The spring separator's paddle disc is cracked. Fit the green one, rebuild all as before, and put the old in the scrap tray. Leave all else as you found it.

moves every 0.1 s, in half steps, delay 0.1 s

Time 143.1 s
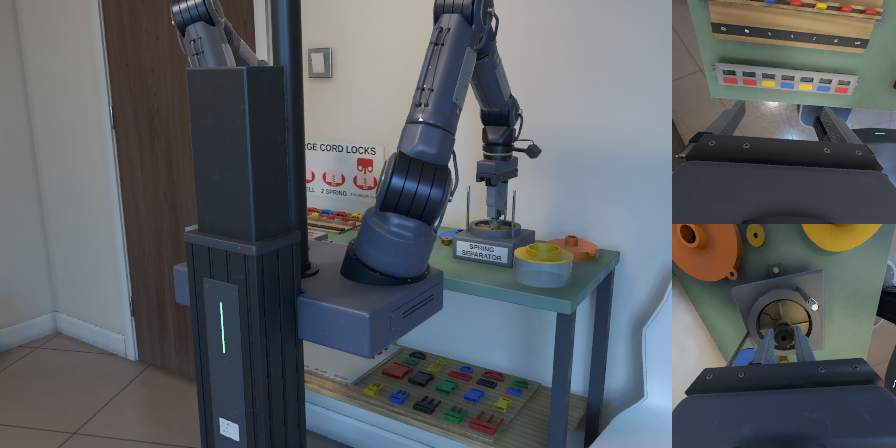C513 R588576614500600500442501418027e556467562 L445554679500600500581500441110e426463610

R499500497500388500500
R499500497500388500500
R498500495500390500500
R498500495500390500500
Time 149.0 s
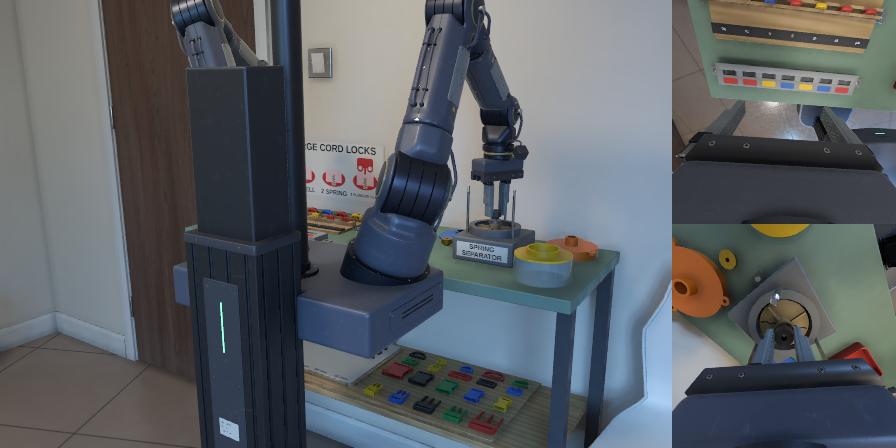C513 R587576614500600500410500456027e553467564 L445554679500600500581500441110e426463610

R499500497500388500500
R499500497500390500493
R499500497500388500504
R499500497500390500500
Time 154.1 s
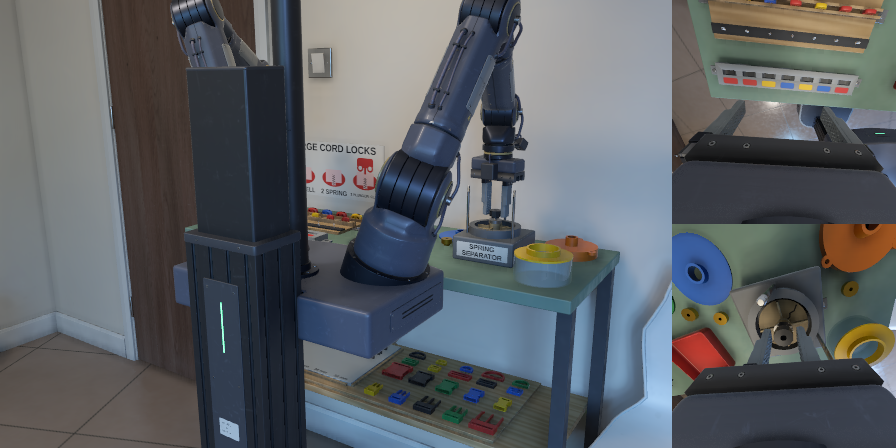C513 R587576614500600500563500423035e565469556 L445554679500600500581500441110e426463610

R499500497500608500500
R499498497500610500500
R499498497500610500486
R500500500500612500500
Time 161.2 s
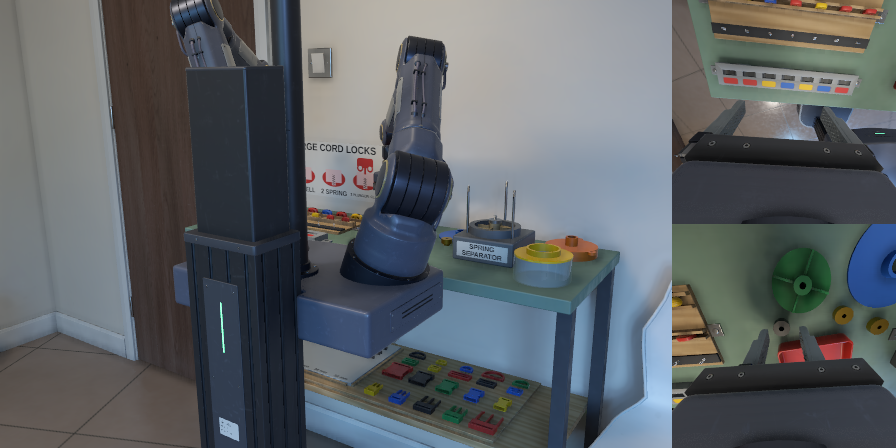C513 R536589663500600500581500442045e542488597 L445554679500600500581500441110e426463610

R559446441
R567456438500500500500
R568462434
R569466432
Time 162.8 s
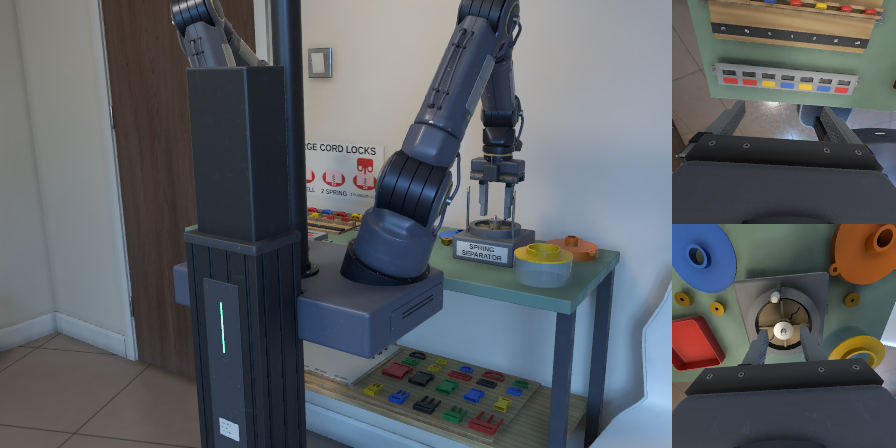C513 R587577614500600500581500442045e566470557 L445554679500600500581500441110e426463610

hold
hold
R498498499500500500473
hold
hold
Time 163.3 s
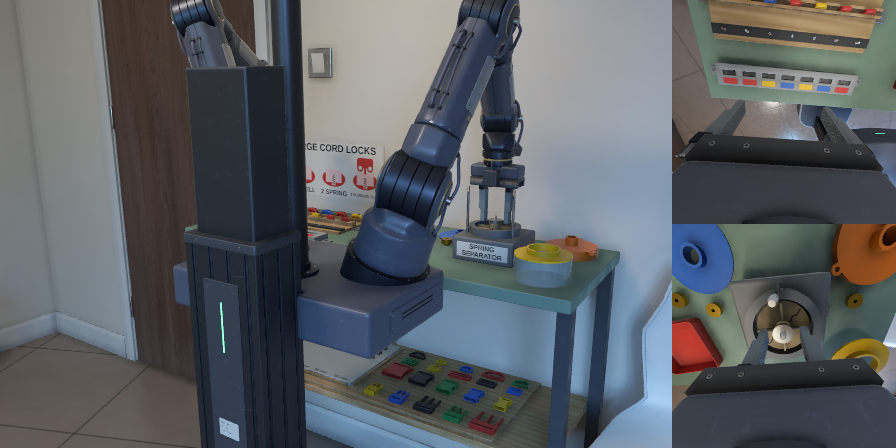C513 R587579614500600500581500442045e566470558 L445554679500600500581500441110e426463610

R501498498
hold
hold
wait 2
R501472498
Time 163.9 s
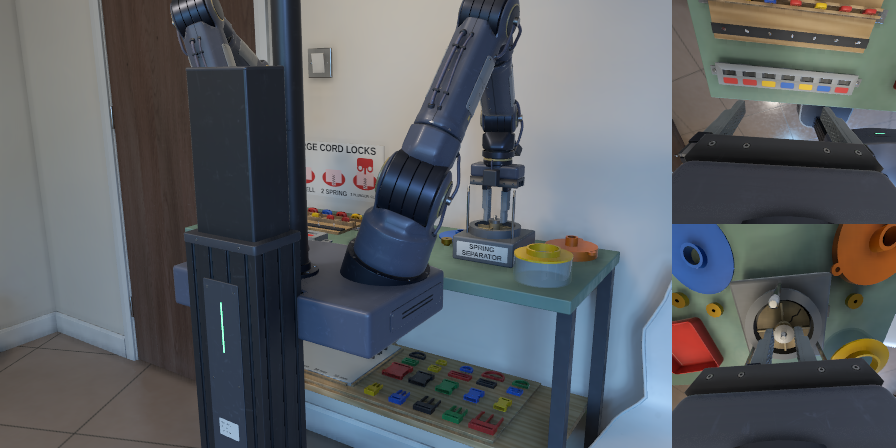C513 R587579614500600500581500442029e566470558 L445554679500600500581500441110e426463610

R498440499500508500500
R489416502500534500500
R474410507500562500500
R449414515500578500500
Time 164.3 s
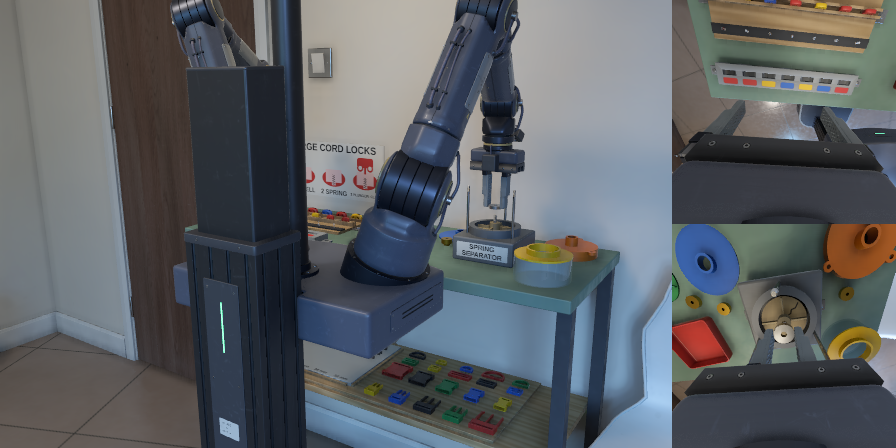C513 R587568615500600500574500433029e563467553 L445554679500600500581500441110e426463610

R432432521500582500500
R417466526500586500500
R412504528500586500500
R422544523500578500500
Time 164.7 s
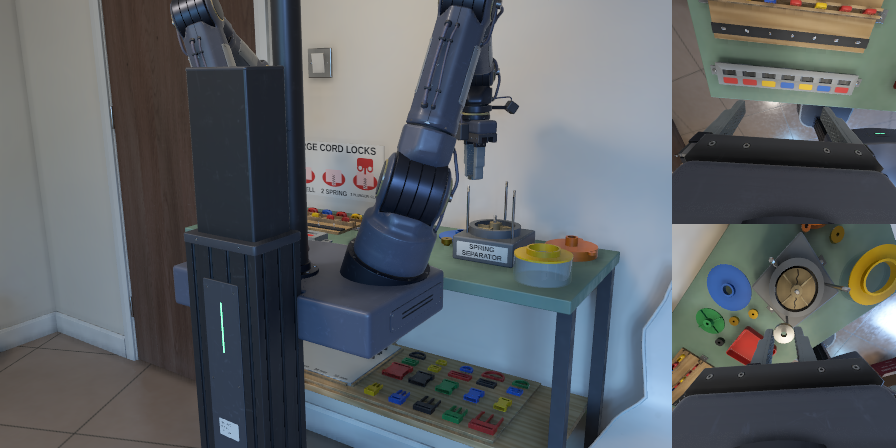C513 R572554619500600500522500402029e554463550 L445554679500600500581500441110e426463610

R436572520502568501500
R456590513502556501500
R469600509502548501500
R479602505502540501500
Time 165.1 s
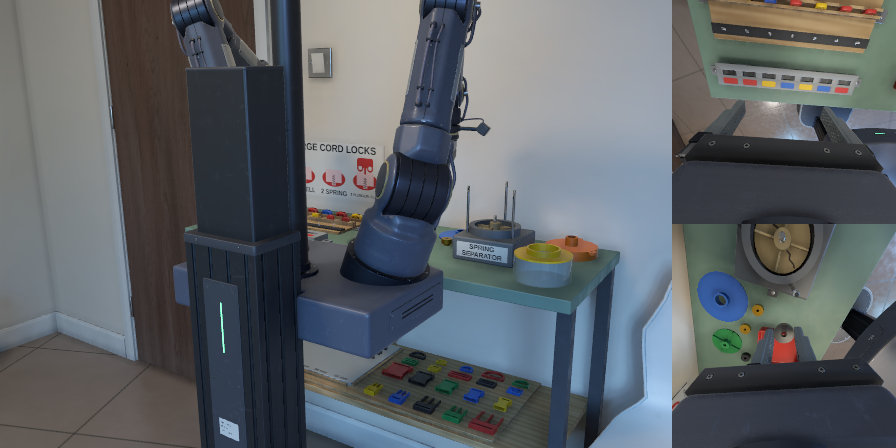C513 R558568624501600500470500404029e548465561 L445554679500600500581500441110e426463610

R487598501502534501500
R494590500500528500500
R496580499500522500500
R499556497
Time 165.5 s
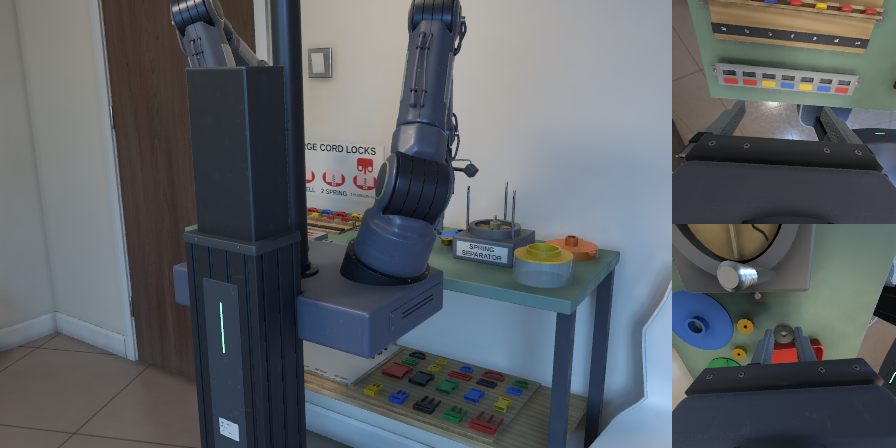C513 R555590625500600500446500416029e544471576 L445554679500600500581500441110e426463610

R501534498502504501500
R501514498
hold
hold
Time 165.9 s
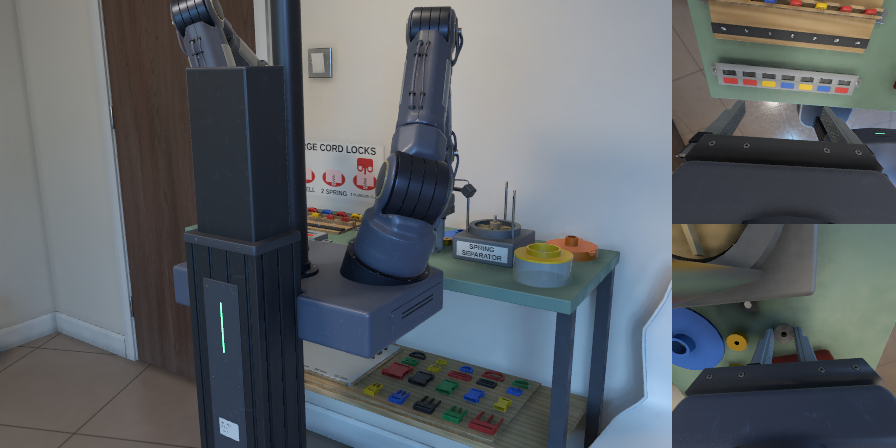C513 R555599625500600500441500419029e545475583 L445554679500600500581500441110e426463610

R499500497500498500515
hold
R499500497500500500500
hold
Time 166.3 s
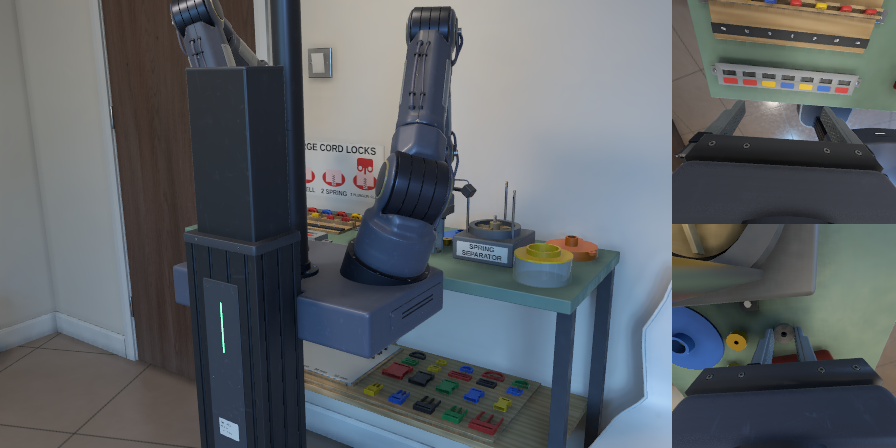C513 R555599625500600500442500419029e545475583 L445554679500600500581500441110e426463610

hold
hold
hold
hold
R501468498500496500500
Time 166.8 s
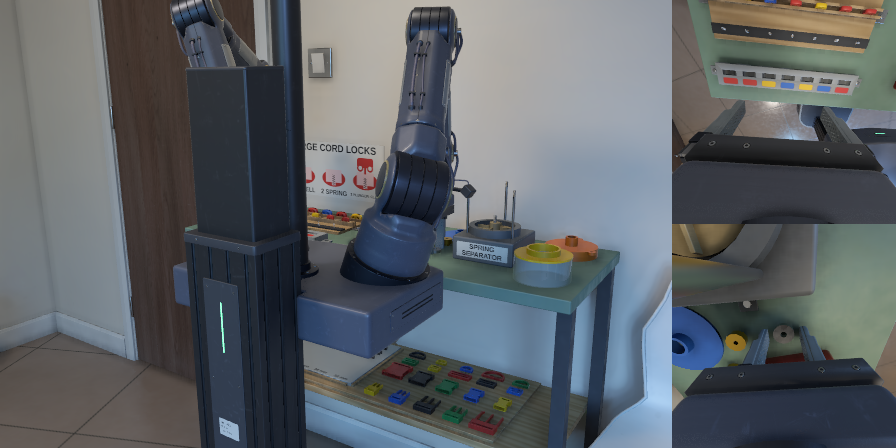C513 R555599625500600500442500419044e545476583 L445554679500600500581500441110e426463610

R501436498500492500496
R503412497500482500500e509462437
R508400495500474500500
R514396492500468500500
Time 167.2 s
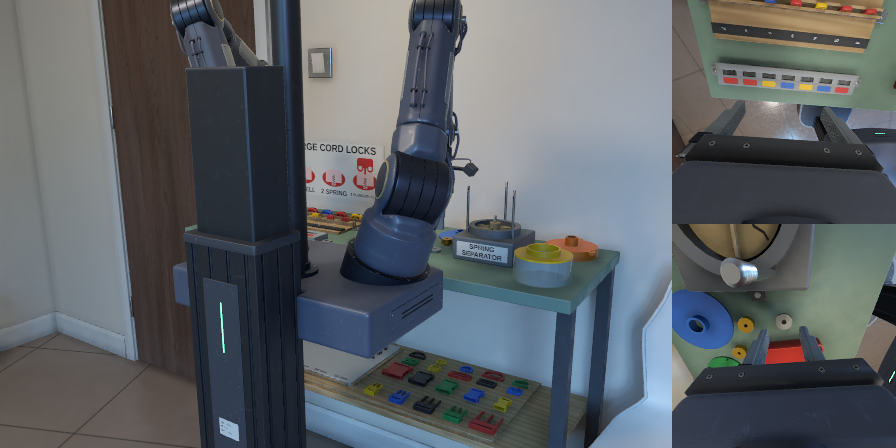C513 R555585625500600500450500413044e545470574 L445554679500600500581500441110e426463610

R518398492500462500500
R530402488500454500500
R545410483500446500500
R564434478500432500500
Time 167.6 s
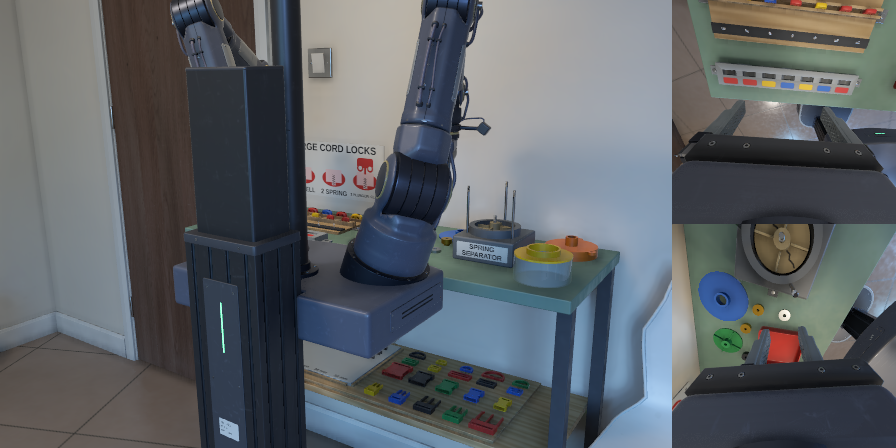C513 R560563623500600501480501402040e549464558 L445554679500600500581500441110e426463610

R582462472498420499500
R587504469498416499500
R584540472500414500500
R570568476500412500500
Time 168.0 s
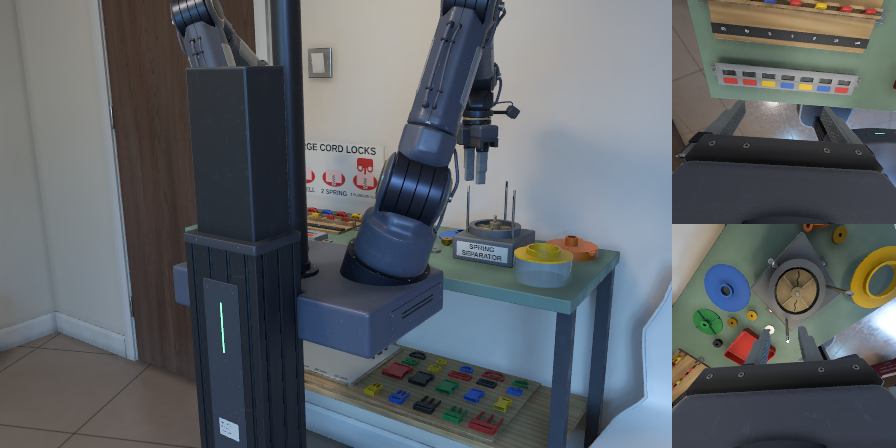C513 R580560617500600500546500411040e559465551 L445554679500600500581500441110e426463610

R552582482501416498500
R528578489501442498500
R508566495500468500500
R499548497
